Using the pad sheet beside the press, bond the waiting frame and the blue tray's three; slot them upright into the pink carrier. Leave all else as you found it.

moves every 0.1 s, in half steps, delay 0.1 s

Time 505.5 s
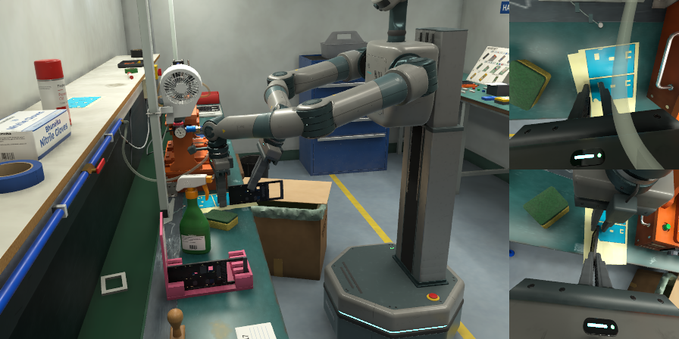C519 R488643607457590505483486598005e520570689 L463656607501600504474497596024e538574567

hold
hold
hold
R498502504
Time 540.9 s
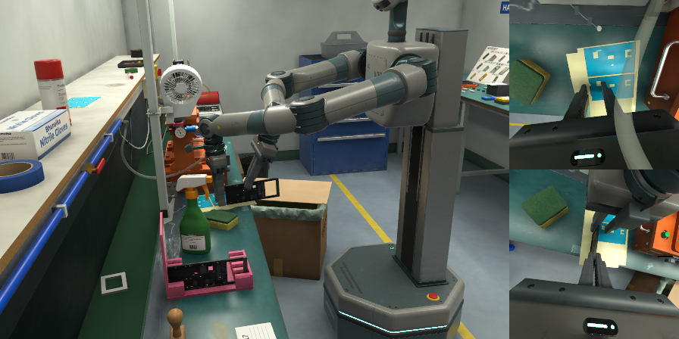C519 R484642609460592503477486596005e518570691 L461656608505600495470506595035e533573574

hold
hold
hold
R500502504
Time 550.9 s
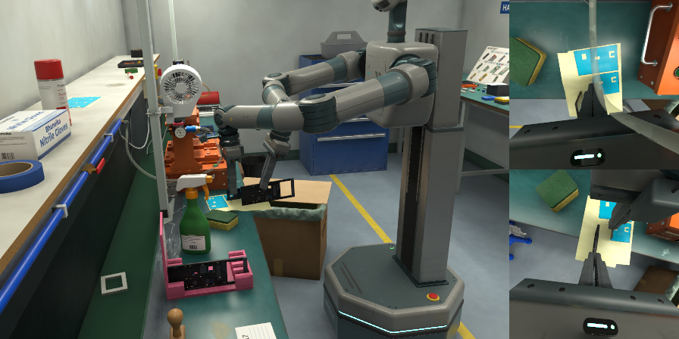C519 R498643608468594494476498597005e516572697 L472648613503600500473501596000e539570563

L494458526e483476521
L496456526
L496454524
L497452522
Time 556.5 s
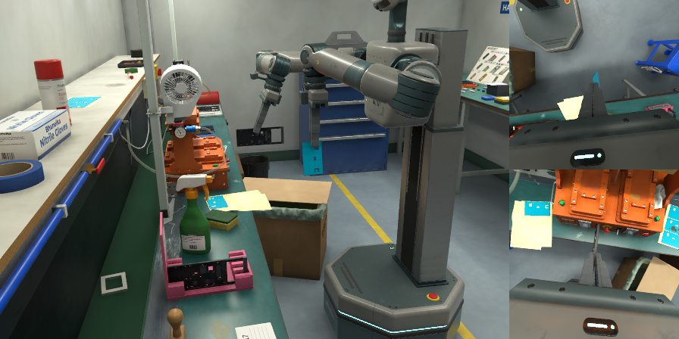C519 R493614683463593496487499599005e509556770 L539600585500600499512499401000e591551522

hold
B500501500
B500506500
B500512500
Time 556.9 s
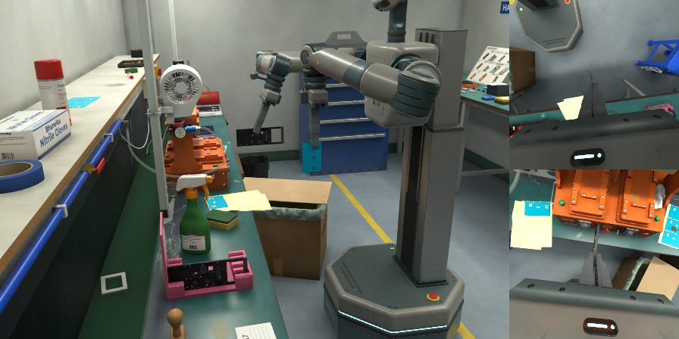C519 R493614683463593496487499599005e509556770 L539600585500600499512499401000e591550521

B500519500
R502498498 B500525500
L502500498 B500532500
B500537500
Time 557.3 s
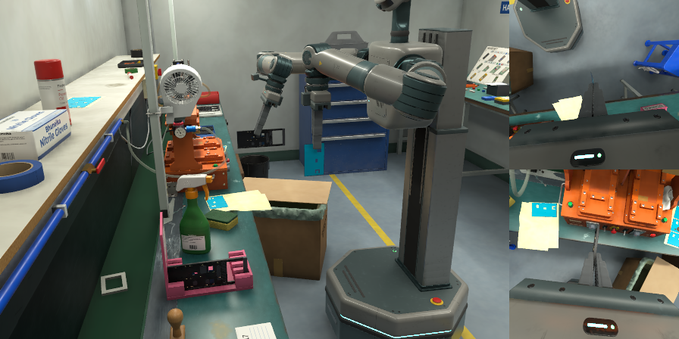C519 R494614674463593496487499599005e510556762 L540600577500600499512499401000e592550514

B501542500
B501547500
B500553499
B500557499
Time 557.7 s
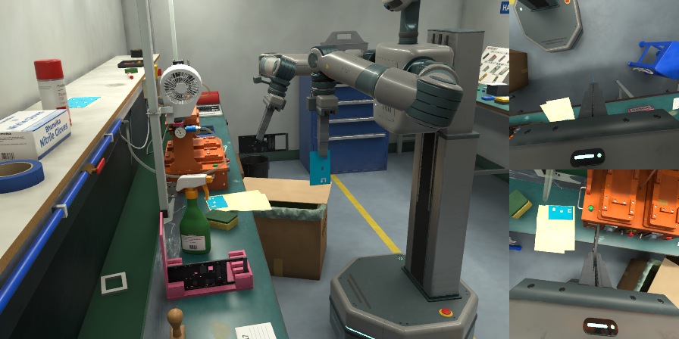C519 R496614655463593496487499599005e512556745 L542600558500600499512499401000e594551496

B500561500
B500564500
B500567500
B501570500
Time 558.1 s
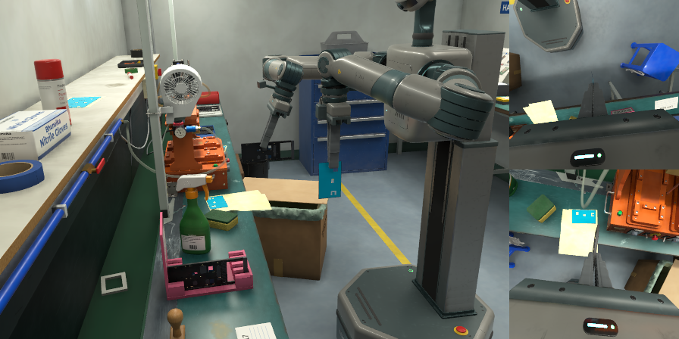C519 R500614629463593496487499599005e516556719 L545600531500600499512499401000e597551471

B501572500
B500573500
B500573500
B500574499
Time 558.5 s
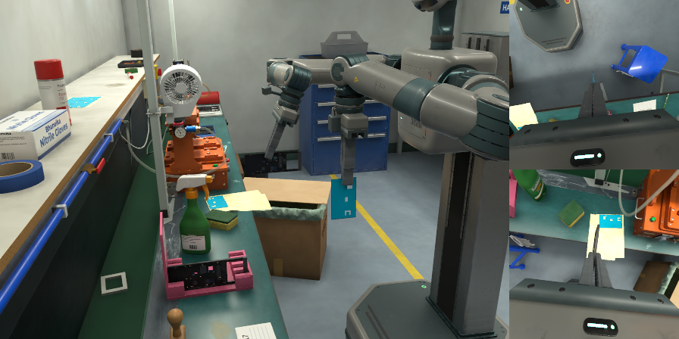C519 R503614598463593496487499599005e519556689 L549600500500600499512499401000e600551440

B501574499
B501573500
B500571500
B500569500
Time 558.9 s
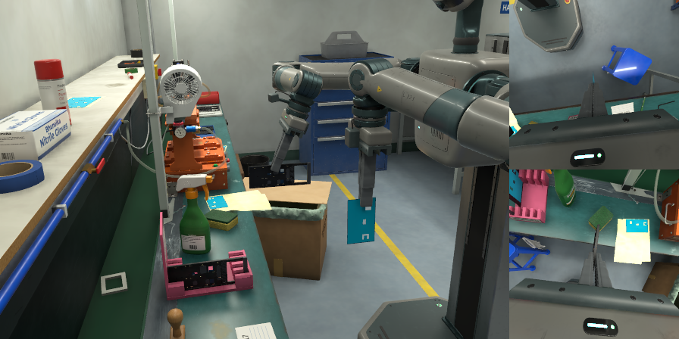C519 R507614566463593496487499599005e523556657 L552600469500600499512499401000e604551409

B500567500
B500564500
B500560500
B501556500
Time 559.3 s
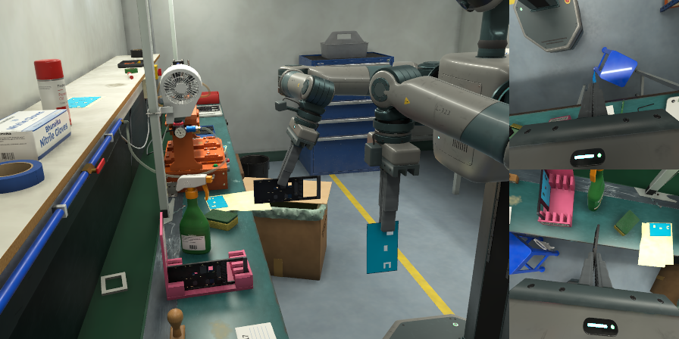C519 R511614538463593496487499599005e527556629 L556600440500600499512499401000e607550380

B501551500
B500546499
B500541499
B500536500
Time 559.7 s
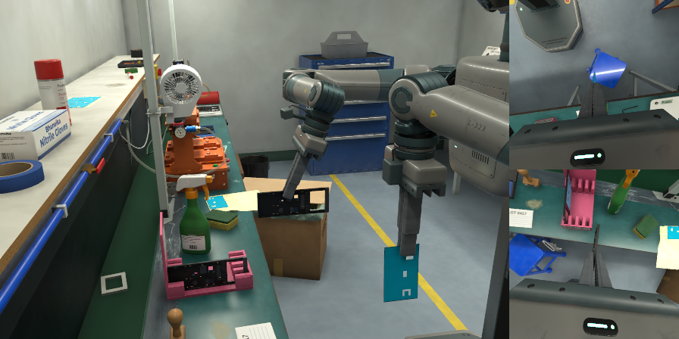C519 R513614517463593496487499599005e530556606 L558601419500600499512499401000e610550358

B500530500
B500524500
B500518500
B500511500
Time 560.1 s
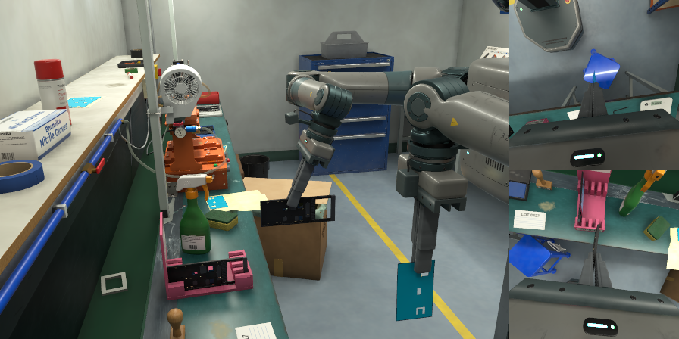C519 R515614505463593496487499599005e531556593 L560600407500600499512499401000e611550344

hold
hold
hold
hold
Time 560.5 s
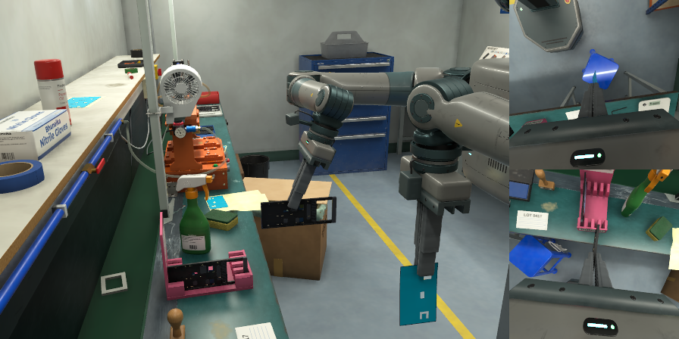C519 R515614504463593496487499599005e532556590 L560600406500600499512499401000e612550341

hold
R502498500
R498498502
R484500499
